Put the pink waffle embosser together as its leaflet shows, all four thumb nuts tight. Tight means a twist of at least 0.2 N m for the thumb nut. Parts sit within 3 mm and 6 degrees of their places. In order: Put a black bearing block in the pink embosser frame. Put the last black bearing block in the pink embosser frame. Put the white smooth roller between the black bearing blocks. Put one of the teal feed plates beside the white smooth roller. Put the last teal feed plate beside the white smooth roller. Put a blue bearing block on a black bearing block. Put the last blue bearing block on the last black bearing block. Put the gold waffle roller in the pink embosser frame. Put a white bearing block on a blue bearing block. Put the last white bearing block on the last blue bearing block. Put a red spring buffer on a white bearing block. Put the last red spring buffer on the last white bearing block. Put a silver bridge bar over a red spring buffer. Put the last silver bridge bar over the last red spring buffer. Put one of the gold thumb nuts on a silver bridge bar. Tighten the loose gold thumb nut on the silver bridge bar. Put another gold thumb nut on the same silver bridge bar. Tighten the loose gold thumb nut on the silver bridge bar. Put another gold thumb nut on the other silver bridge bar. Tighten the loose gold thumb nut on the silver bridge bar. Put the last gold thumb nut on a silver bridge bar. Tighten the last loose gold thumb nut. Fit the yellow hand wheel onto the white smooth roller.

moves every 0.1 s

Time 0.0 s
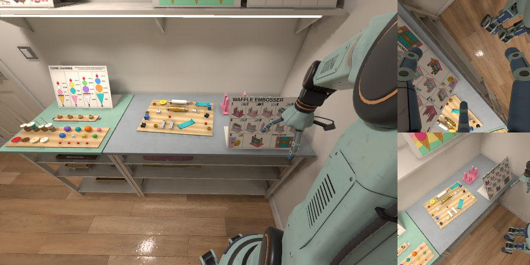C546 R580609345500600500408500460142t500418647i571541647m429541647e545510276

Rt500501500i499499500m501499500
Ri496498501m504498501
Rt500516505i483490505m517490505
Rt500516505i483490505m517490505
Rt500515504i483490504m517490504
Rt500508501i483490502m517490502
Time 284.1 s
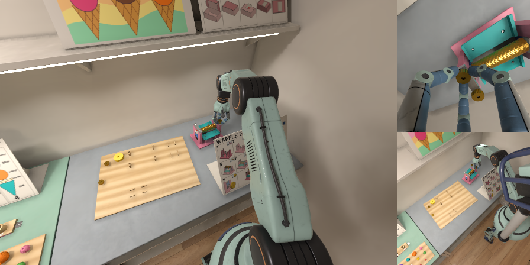C546 R530653420500600500419500558020t500482646i515508646m484509646e535558341

R500499500501543500500i484492491
R500499500501548500500t500515493i483491490m518489490
R500499500500548500500t500517491i480490488m520488488
R500499500500548500500t500519490i478488486m522486485
R500499500500547500500i477488485m523485485
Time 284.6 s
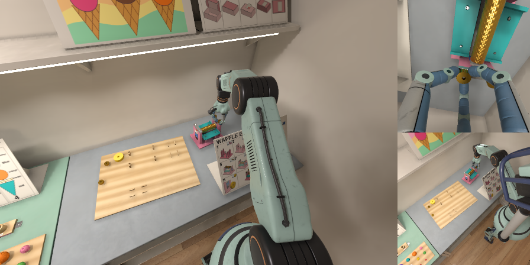C546 R530653420500600500483500598020t500482646i515508646m484510646e535558341

R500499500500547500500t500519490
R500499500501548500500
R500499500501549500500
R500499500500548500500
R500499500500548500500
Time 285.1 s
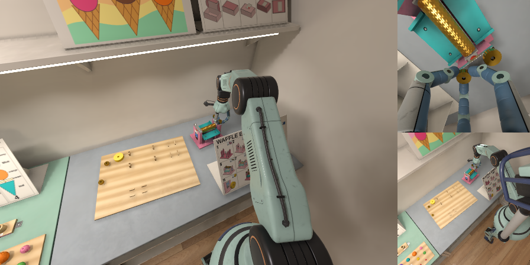C546 R530653421500600500566500575019t500483646i515508646m484510646e535558341

R500499499501549500500
R500499499501548500500t500514493i483493491m516488490
R500499500500543500500t500513494i483494491m514488491
R500499500500536500500t500514493i480495490m514486490
R500499500500528500500t500516492i477494488m516483488
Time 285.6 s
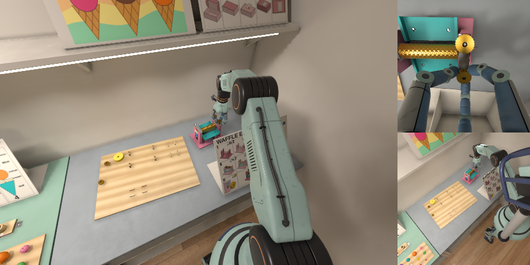C546 R530653420500600500600500494020t500482646i517507646m486512646e535558341

R500499500500520500500t500513494i480496491m512484491
R500499499500513500500t500515493i478495489m514483489
R500499499500509500500t500517491i476494487m516481487
R500499499500506500500t500519490i474493485m518479485
hold
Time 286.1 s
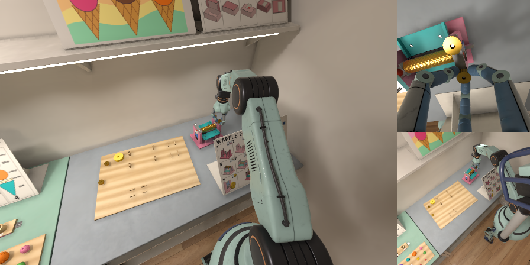C546 R530653420500600500595500470020t500483646i517507646m486512646e535558340

hold
R500499500500504500500i473494485m517479485
R500499499500507500500
R500499500500507500500i473495485m516478485
R500499500500507500500
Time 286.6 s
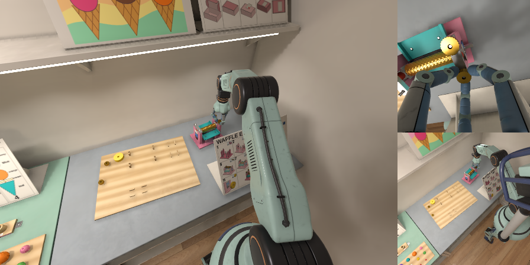C546 R530653421500600500593500463019t500483646i516507646m487512645e535558341

R500499499500508500500
R500499499500508500500i473496485m516476485
hold
hold
R500499500500503499500
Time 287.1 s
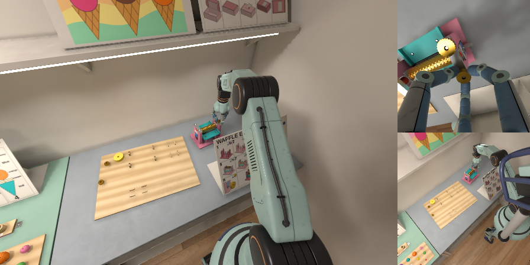C546 R530653420500600500590500455019t500482646i516507646m487512645e535558340

R500499500500505499500t501519490i472497485m515475485
R500500499500505500500
R500500499500505500500
Rt501519490m521484485
Rt501518490m522492487
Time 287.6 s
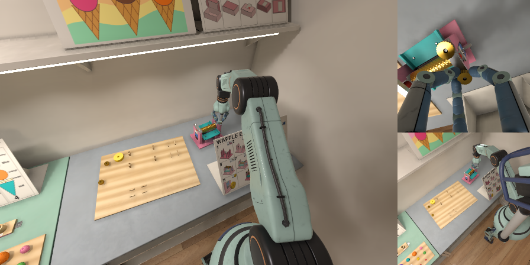C546 R530653421500600500586500449017t500486645i515510646m486490640e535558340

R502499497t501515492i475491486m515508497
Rt501512493i479489487m508515502
Rt501509495i484491491m504509502
Rt500503498i494497497m502503500
R503498496t500498500i500501500m499500499
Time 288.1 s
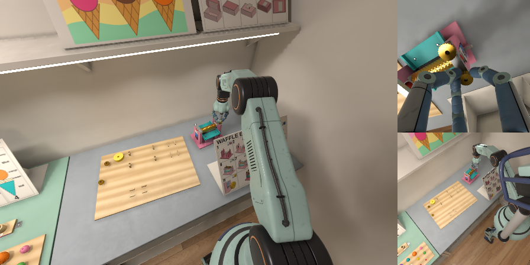C546 R530653421500600500586500449015t500487644i515512646m489489638e535558340

Rt500497500i502502500m497501500
R502498497t500496500i503503500m496503501
Rt500491501i508504500m488514506
Rt500490501i508502500m486522508
R500500500i505500500m485524508
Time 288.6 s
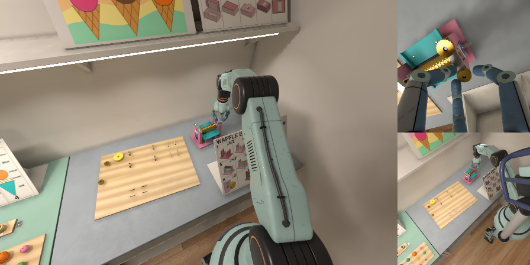C546 R530652420500600500586500449031t500476646i522515646m480499642e535557340

Rt500497501m491520506
R500498500i500499500m500508502
R500491500m504501500
R500484500m504497499
R500484500
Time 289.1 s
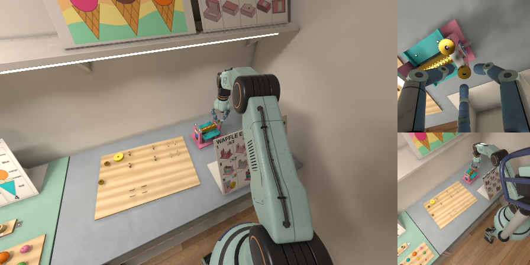C546 R530648420500600500586500449040t500473647i524514646m475515646e535556340

R500488500i500499500m501499500
hold
R500498500
hold
hold
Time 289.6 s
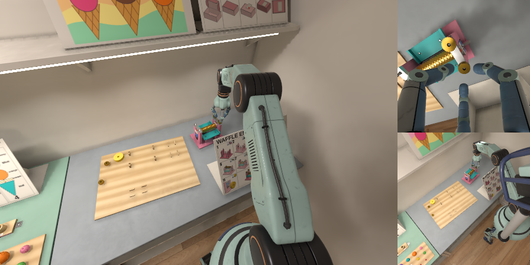C546 R530645420500600500586500449038t500473647i524513646m476514646e535555339

hold
B500504500
B500510500
B500518501
B500524501
B500529501
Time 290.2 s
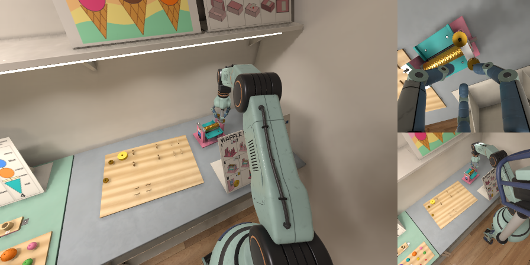C546 R530645420500600500586500449038t500473647i524513646m476514646e535555339

B500532500
B500533501
B500532501
B500530501
B500526500
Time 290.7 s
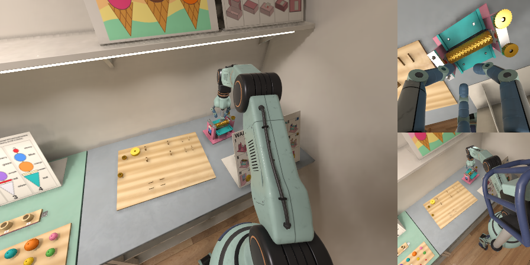C546 R530645420500600500586500449038t500473647i524513646m476514646e535555339

B500521500
B500514501
B500507501
hold
hold
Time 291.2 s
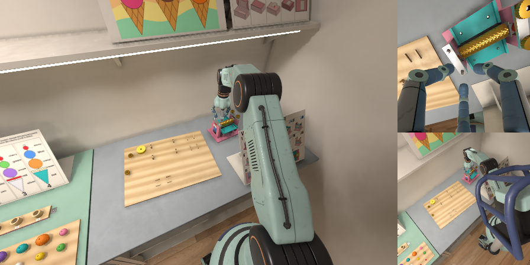C546 R530645420500600500586500449038t500473647i524513646m476514646e535555339

hold
hold
hold
hold
hold
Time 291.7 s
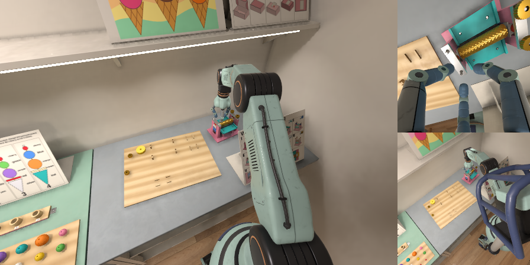C546 R530645420500600500586500449038t500473647i524513646m476514646e535555339

R491490495500493500500
R481481490500484500500
R468484483500474500500
R459494478500467500500
R455500475500463500500
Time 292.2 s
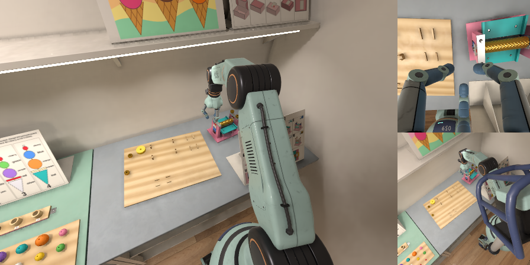C546 R515640412500600501599500490038t500473647i524513646m476514646e529547333

R455502475499463500500
R455503476499463500500
R454504476499463500500
R454506476500463501500
R455508476500463501500
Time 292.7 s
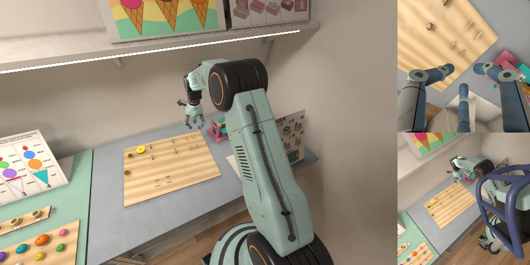C546 R490642399500600501582499557038t500473647i524513646m476514646e518542327

R456508476499463500500
R456509475499463500500
R455511475500463500500
R455511475500463501500
R455511475499463501500
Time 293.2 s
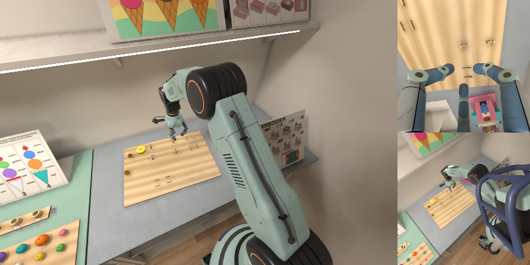C546 R468647387500600500532499595038t500473647i524513646m476514646e506543322

R455511476499463500500
R455512476500463500500
R455511476500463501500
R454511475500463501500
R456511475500463500500
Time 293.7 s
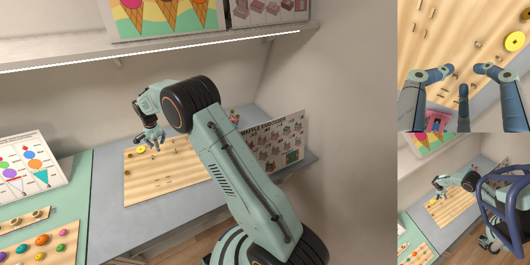C546 R443653374500600500463500593038t500473647i524513646m476514646e492548317

R455512475500463500500
R455511476500463500500
R456511476500463500500
R455511475499463501500
R455512475499463501500
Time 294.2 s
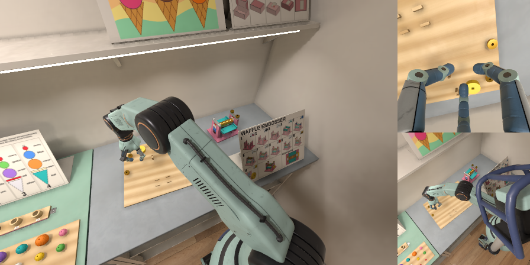C546 R419659361500600500411500546038t500473647i524513646m476514646e478558312

R457513476500464500500
R462518479500468500500
R470522483500475501500
R483521491500485501500
R493517496
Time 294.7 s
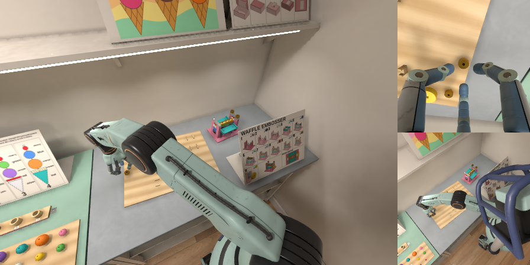C546 R400670351500600500400500495038t500473647i524513646m476514646e468573308

R499510499
R500503500
hold
hold
R500507502500499500500
R501515502
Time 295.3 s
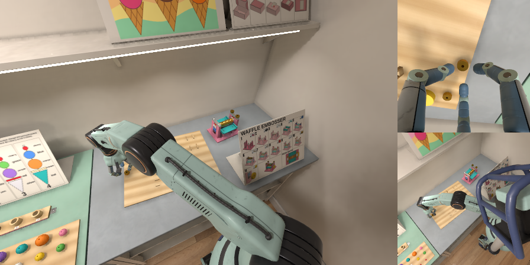C546 R400672351500600500400500495038t500473647i524513646m476514646e467576308

R501519502
R501518501
R500514500
R500510500
R500505500
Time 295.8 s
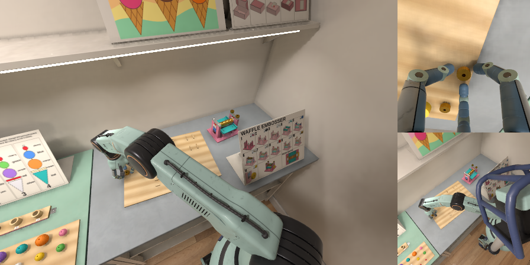C546 R400681352500600500400500495038t500473647i524513646m476514646e466581309

hold
hold
hold
Rt500505500i496498500m504498500
hold
Rt500506500m504498500
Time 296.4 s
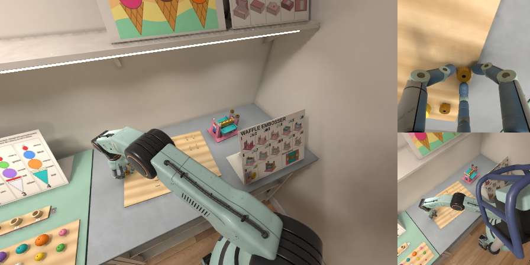C546 R401681352500600500400500495035t500475647i522513646m478513646e466581309

Rt500506500i496498500m504498500
Rt500505500i496498500m504498500
Rt500506500m504497500
Rt500501499i499499500m504497500
Rt500502499m501499500
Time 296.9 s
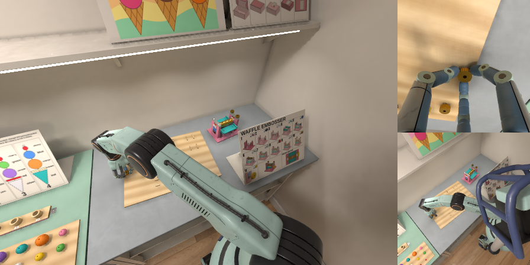C546 R401681352500600500400500495023t500482647i518511647m483510647e466581309

Rt500507497i492495497m507496497
Rt500513495i486492493m513492493
Rt500513494i484491492m515491492
Rm515491491
Rt500512494i484490491
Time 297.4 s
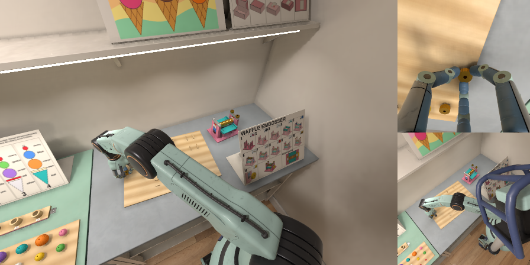C546 R401681352500600500400500495020t500484646i517510646m484510646e466581309

Rm515491491
hold
Ri483490491
Rt500513493i482490490m516491491
R500496500
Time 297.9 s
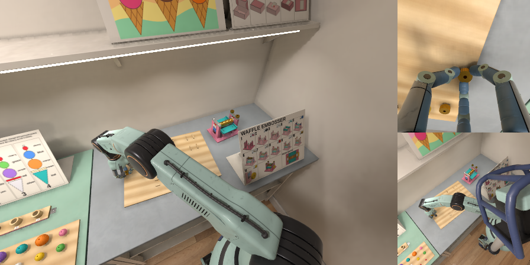C546 R401681352500600500400500495020t500484646i517510646m484509646e466581309

R500489500
R500480500
R500472500
R500473500
R500479500
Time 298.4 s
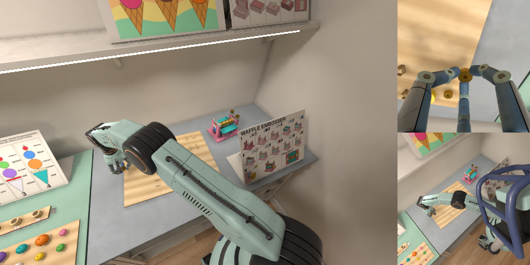C546 R401670352500600500400500495020t500484646i517510646m485510646e467574308

R500488500
R500495500
hold
hold
R512496508500496500500
